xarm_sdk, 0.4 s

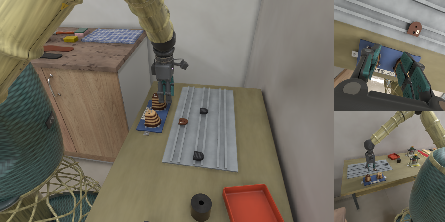R 586 171 99, 1 0 -100, -28 -96 0, 45. Base. Camera 535 -573 591, 5 79 -61, 99 -10 -4
arm.set_servo_cartesian([586.4, 170.6, 99.5, 179.9, -0.4, -16.5])
arm.set_gripper_position(344)
base.move(0.0, 0.0, 0.0)

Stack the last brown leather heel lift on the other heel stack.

arm.set_servo_cartesian([630.5, 109.0, 67.5, 180.0, -0.4, -17.0])
base.move(-0.1, 0.0, 0.0)
